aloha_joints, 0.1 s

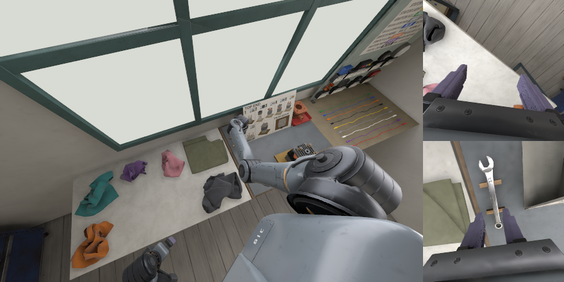R joints 18 0 47 65 46 -72 118, 364 -519 99, 0 1 -100, -49 -87 -1, 34. L joints -29 7 -11 135 1 -105 12, 251 200 288, 0 0 -100, 0 100 0, 94. Torso joints 778. Base. Head -50 64. Camera 200 -47 1010, 28 -34 -90, -77 -64 0
[-0.507, 0.121, -0.200, 2.360, 0.026, -1.839, 0.208, 1.00, 0.310, -0.004, 0.828, 1.132, 0.811, -1.256, 2.062, 0.37, 0.778, 0.000, 0.000, 0.000, -0.873, 1.118]

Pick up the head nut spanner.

[-0.506, 0.120, -0.199, 2.359, 0.026, -1.840, 0.207, 1.00, 0.326, -0.007, 0.855, 1.100, 0.779, -1.215, 2.074, 0.37, 0.778, 0.000, 0.000, 0.000, -0.873, 1.118]
